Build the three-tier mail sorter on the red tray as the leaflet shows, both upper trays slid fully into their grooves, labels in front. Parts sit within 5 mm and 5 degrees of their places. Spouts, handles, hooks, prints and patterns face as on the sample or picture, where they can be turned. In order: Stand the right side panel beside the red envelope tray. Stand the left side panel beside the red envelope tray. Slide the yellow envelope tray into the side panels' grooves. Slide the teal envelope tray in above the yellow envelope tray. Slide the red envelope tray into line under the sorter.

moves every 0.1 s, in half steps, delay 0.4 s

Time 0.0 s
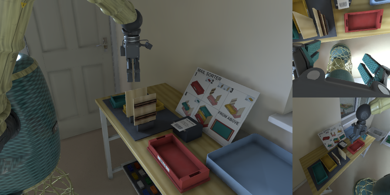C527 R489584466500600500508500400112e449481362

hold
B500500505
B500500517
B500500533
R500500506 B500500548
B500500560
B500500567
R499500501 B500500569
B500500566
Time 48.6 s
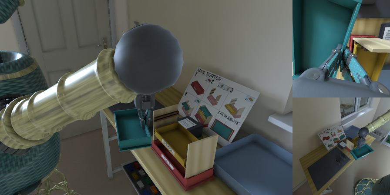C527 R501631445500600501597500525005e504526337

R546496486
R528498502497498500500
R515498505
R507498502
hold
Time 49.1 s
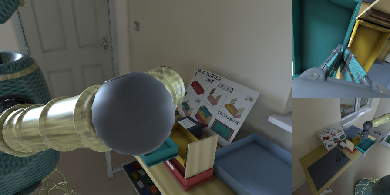C527 R518629429500600501589500545005e498538315

hold
hold
R505498509
R512498513499498501500e512500516
R516498515
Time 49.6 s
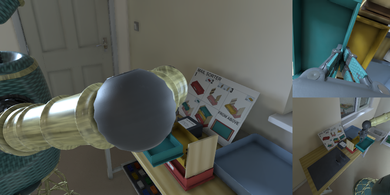C527 R521629429500600500589500545005e499537316

R518498511500500503500
R518498508
R521498508
R522502513
R523506514500502497500
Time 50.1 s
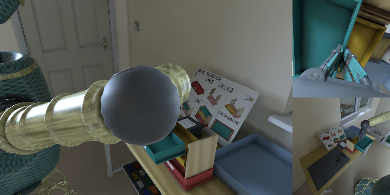C527 R524629432499600499589501546005e501537318

R523506514
R521506511
R515504505
R507504502
R503504503
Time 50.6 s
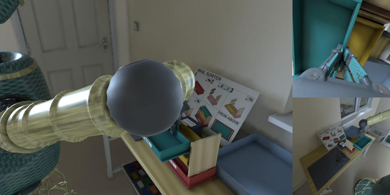C527 R529629434499600499589501545005e502536322

R501504501
hold
R503500500
R503498500501500501500
R505496503
R510498505
R514500506e507506505
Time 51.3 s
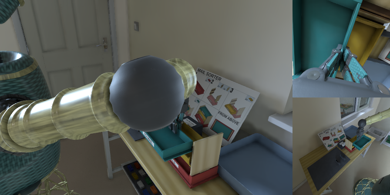C527 R532629435499600499589501545005e503535324

R515500508e508508506
R512500508
hold
hold
hold
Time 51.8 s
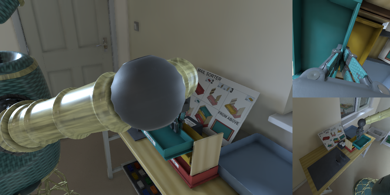C527 R533629436498600499589502545005e504536325

R509504508
R518508511501500499500
R526508514
R529508514503500497500
R529508514
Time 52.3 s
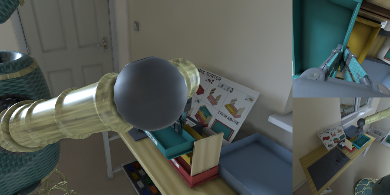C527 R535629436498600499589502545005e504536326

R529508514
R529508514503500497500
R530508516e509510510
R530508516502500496500
R529508514
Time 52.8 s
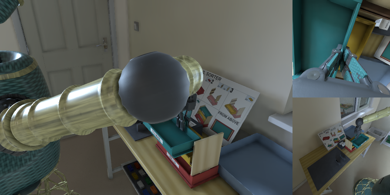C527 R541629439499600499589501545005e506535330

R530508513
R530508513502500496500
R530508513
R529508514502500496500
R529508514
